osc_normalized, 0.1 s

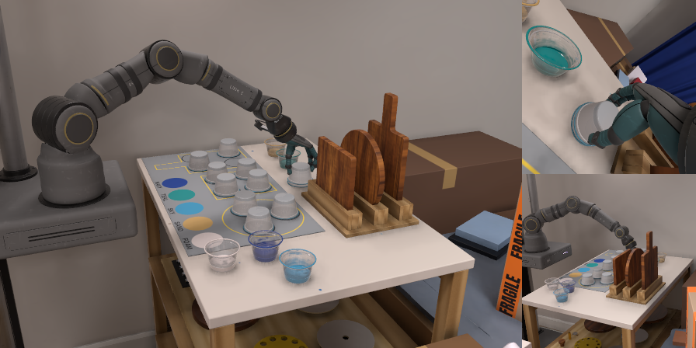R 666 138 42, 1 -6 -100, 100 6 0, 53, tips 13 6 105, 20 72 106, 6 71 105. Base. Camera 53 -1148 616, 33 86 -38, 93 -36 0

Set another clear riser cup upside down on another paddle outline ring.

[0.000, 0.000, 0.063, 0.000, 0.000, 0.000, 0.05, 0.000, 0.000, 0.000, 0.000, 0.000, 0.000, 0.000, -0.009, 0.002, 0.000, 0.000, 0.000]
